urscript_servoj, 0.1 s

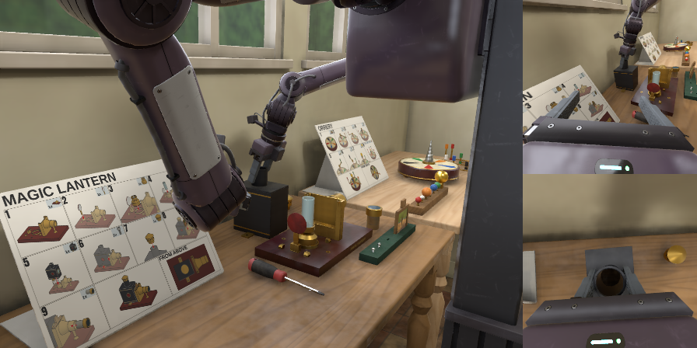R joints 61 50 -85 88 -50 -28 -66, 560 -251 964, 36 1 -93, 3 -100 0, 48. L joints 49 76 -121 116 39 19 -148, 368 149 1053, 59 -78 -19, -80 -54 -26, 110. Torso joints 921. Base. Camera -179 750 1292, 57 -78 -25, -81 -59 2
servoj([1.0588, 0.8781, -1.4835, 1.5320, -0.8774, -0.4841, -1.1533]) # right
rq_move(144) # right
servoj([0.8579, 1.3287, -2.1174, 2.0307, 0.6804, 0.3366, -2.5789]) # left
rq_move(0) # left
set_torso([0.921])
set_base([0.000, 0.000, 0.0000])

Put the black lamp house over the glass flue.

servoj([1.0580, 0.8737, -1.4828, 1.5270, -0.8795, -0.4855, -1.1493]) # right
rq_move(167) # right
servoj([0.8583, 1.3283, -2.1171, 2.0302, 0.6798, 0.3362, -2.5781]) # left
set_base([0.000, 0.000, -0.0001])
